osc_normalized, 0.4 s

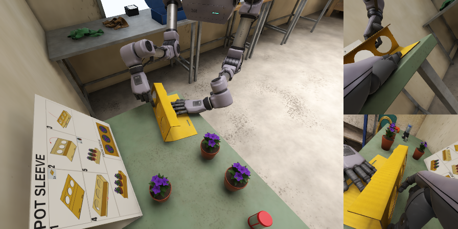R 610 -67 916, -11 12 -99, 79 62 -2, 48, tips 14 4 123, 24 89 125, 5 43 74, -11 40 66, -27 37 59. L 545 82 806, 19 -39 -90, -37 82 -43, 30, tips 56 -103 74, 30 -144 96, 5 -154 101, -20 -145 97, -45 -124 84. Base. Camera 1053 299 1445, -57 -33 -75, -45 89 -4

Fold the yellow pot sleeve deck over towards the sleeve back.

[-0.052, 0.058, 0.056, 0.051, 0.055, -0.007, 0.03, 0.006, 0.007, 0.002, 0.001, -0.006, -0.001, 0.000, 0.000, 0.000, 0.000, 0.000, 0.000, 0.000, 0.000, 0.000, 0.000, 0.000, 0.000, 0.000, 0.000, 0.000, 0.68, -0.003, -0.006, -0.001, 0.000, 0.000, 0.000, 0.000, 0.006, 0.005, 0.000, 0.000, 0.000, 0.001, 0.005, 0.006, 0.000, 0.000, 0.000]
